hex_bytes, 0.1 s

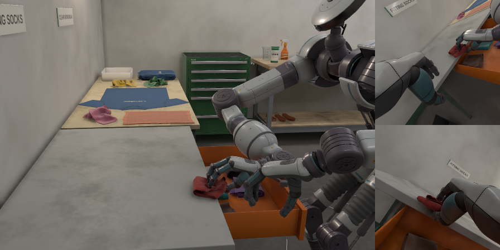R 108 581 1125, -74 66 -9, -66 -75 -8, 24, tips 22 39 152, 30 83 154, 6 83 154. L 227 492 852, -18 98 10, 87 20 -45, 64, tips 21 -16 153, 30 -100 155, 6 -100 155. Base. Camera 1394, 0 30 95, 100 -1 0

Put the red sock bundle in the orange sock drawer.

7FF7FB7F27D1800801F3E8008008008007F17FD8007F1801800800800800800800769800800800800800800800800800800800800
